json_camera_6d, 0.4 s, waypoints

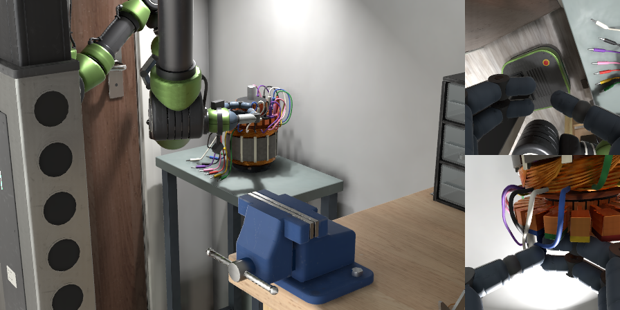R 49 -110 1911, 71 -23 67, -70 -22 67, 0, tips 0 -7 127, 12 9 131, -12 5 130. L -175 -155 1927, -18 94 28, 97 13 18, 13, tips 0 16 130, 12 -14 131, -12 -14 131. Base. Camera 672, -1 -95 -32
{"right": {"position": [0.049, -0.110, 1.911], "rotation": [0.007, 0.947, 0.321, -0.705, -0.223, 0.673], "gripper": 0.000, "thumb": [0.000, -0.007, 0.127], "index": [0.012, 0.009, 0.131], "middle": [-0.012, 0.005, 0.130]}, "left": {"position": [-0.175, -0.155, 1.927], "rotation": [-0.131, -0.301, 0.945, 0.975, 0.135, 0.178], "gripper": 0.013, "thumb": [0.000, 0.016, 0.130], "index": [0.012, -0.014, 0.131], "middle": [-0.012, -0.014, 0.131]}, "base": [0.000, 0.000, 0.000]}

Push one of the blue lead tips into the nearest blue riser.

{"right": {"position": [0.047, -0.111, 1.910], "rotation": [0.011, 0.947, 0.321, -0.705, -0.220, 0.674], "gripper": 0.015, "thumb": [0.000, -0.017, 0.129], "index": [0.012, 0.015, 0.130], "middle": [-0.012, 0.015, 0.130]}, "left": {"position": [-0.175, -0.155, 1.927], "rotation": [-0.131, -0.301, 0.945, 0.975, 0.134, 0.178], "gripper": 0.013, "thumb": [0.000, 0.016, 0.130], "index": [0.012, -0.015, 0.131], "middle": [-0.012, -0.015, 0.131]}, "base": [0.000, 0.000, 0.000]}
